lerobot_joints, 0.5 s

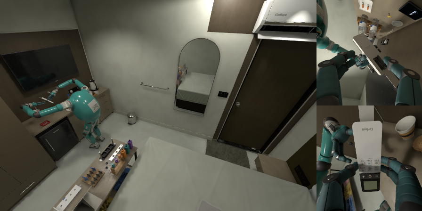R joints 119 57 -89 102 122 -24 120, 534 83 290, 21 82 -53, 53 -55 -64, 44, tips 0 -30 145, 12 31 146, -12 31 146. L joints 79 65 -42 70 -30 85 26, 541 170 297, -18 -94 -28, 97 -12 -23, 66, tips 0 42 146, 12 -40 147, -12 -40 147. Torso joints 432. Base. Camera -1501 1485 1414, 12 -81 -57, -99 -16 2
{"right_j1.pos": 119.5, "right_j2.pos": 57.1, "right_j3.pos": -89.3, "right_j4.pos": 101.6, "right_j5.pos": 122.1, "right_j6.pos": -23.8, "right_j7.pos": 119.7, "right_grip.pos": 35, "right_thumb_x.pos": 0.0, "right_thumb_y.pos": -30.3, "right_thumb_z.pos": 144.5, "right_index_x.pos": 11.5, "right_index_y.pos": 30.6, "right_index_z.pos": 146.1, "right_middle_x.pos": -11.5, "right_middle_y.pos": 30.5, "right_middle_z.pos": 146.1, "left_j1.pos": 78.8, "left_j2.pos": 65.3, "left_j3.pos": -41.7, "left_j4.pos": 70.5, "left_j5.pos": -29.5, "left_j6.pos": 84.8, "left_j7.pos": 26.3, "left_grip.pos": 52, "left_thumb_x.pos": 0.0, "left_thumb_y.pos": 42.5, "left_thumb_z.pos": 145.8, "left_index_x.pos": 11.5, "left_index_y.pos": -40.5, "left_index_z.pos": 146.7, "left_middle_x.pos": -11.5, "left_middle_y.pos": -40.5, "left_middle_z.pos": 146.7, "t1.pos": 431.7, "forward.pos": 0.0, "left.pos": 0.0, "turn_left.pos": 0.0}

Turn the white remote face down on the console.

{"right_j1.pos": 99.0, "right_j2.pos": 56.7, "right_j3.pos": -65.8, "right_j4.pos": 98.9, "right_j5.pos": 132.0, "right_j6.pos": -27.1, "right_j7.pos": 91.6, "right_grip.pos": 23, "right_thumb_x.pos": 0.0, "right_thumb_y.pos": -5.3, "right_thumb_z.pos": 136.5, "right_index_x.pos": 11.5, "right_index_y.pos": 9.1, "right_index_z.pos": 140.1, "right_middle_x.pos": -11.5, "right_middle_y.pos": 9.0, "right_middle_z.pos": 140.1, "left_j1.pos": 62.9, "left_j2.pos": 69.9, "left_j3.pos": -35.9, "left_j4.pos": 86.5, "left_j5.pos": -13.9, "left_j6.pos": 65.9, "left_j7.pos": 27.8, "left_grip.pos": 52, "left_thumb_x.pos": 0.0, "left_thumb_y.pos": 42.2, "left_thumb_z.pos": 145.8, "left_index_x.pos": 11.5, "left_index_y.pos": -41.2, "left_index_z.pos": 146.9, "left_middle_x.pos": -11.5, "left_middle_y.pos": -41.2, "left_middle_z.pos": 146.9, "t1.pos": 430.9, "forward.pos": 0.0, "left.pos": 0.0, "turn_left.pos": 0.0}
